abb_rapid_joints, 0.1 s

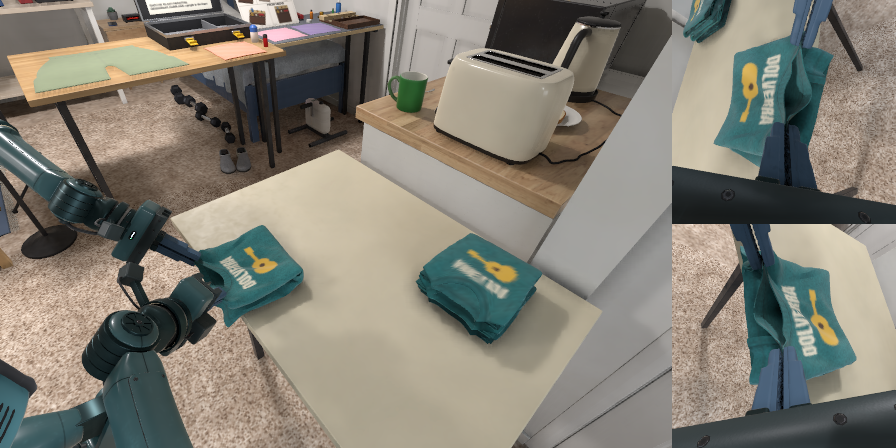R joints 106 48 -89 134 -118 61 -1, 438 -54 56, 65 46 -61, 71 -6 71, 2. L joints 136 47 -124 131 -108 31 -7, 444 59 58, 57 -56 -60, -70 5 -71, 3. Torso joints 110. Base. Camera 350 -451 553, 50 55 -67, 75 -66 3
T_ROB_R: MoveAbsJ [106.3,48.3,-89.2,133.6,-117.5,60.9,-1.0], vmax, fine, tool0;
T_ROB_R: g_MoveTo 2.4;
T_ROB_L: MoveAbsJ [136.0,46.8,-123.5,130.6,-108.4,31.4,-7.1], vmax, fine, tool0;
T_ROB_L: g_MoveTo 2.6;
Set_torso [110.1];
Set_base [0.0,0.0,0.0];

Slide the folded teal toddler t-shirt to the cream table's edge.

T_ROB_R: MoveAbsJ [105.5,48.4,-89.5,134.4,-118.9,60.9,-0.2], vmax, fine, tool0;
T_ROB_R: g_MoveTo 0.0;
T_ROB_L: MoveAbsJ [134.8,47.1,-123.3,131.7,-111.2,31.8,-5.0], vmax, fine, tool0;
T_ROB_L: g_MoveTo 2.1;
Set_base [0.1,0.0,0.0];
